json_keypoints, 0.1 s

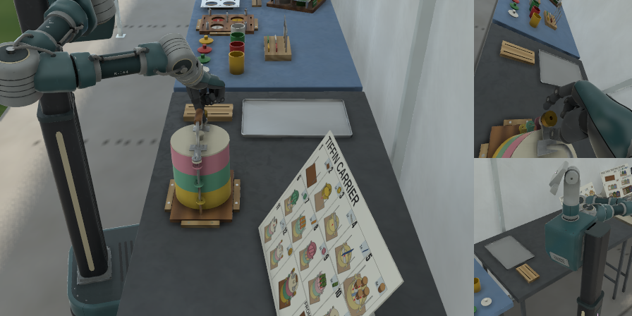R 287 -325 201, -1 0 -100, 69 72 -1, 12, tips -1 28 125, 31 65 126, 6 44 73, -9 40 65, -21 40 59. Base. Camera 125 -1462 867, 17 80 -58, 97 -22 -1
{"arm": {"points": [287.4, -324.7, 320.9, 275.6, -336.7, 201.0, 297.9, -313.6, 200.8], "thumb": [-1.1, 27.6, 124.8], "index": [30.5, 65.3, 125.7], "middle": [6.4, 44.2, 73.4], "ring": [-9.4, 40.5, 65.4], "little": [-21.2, 39.9, 58.9]}, "base": [0.0, 0.0, 0.000]}

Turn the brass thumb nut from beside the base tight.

{"arm": {"points": [287.3, -324.5, 321.0, 279.7, -332.2, 201.0, 293.6, -317.8, 200.9], "thumb": [2.9, 39.6, 123.8], "index": [27.6, 54.3, 123.7], "middle": [6.4, 44.2, 72.6], "ring": [-9.4, 40.5, 64.7], "little": [-21.1, 40.0, 59.0]}, "base": [-0.2, 0.0, 0.000]}
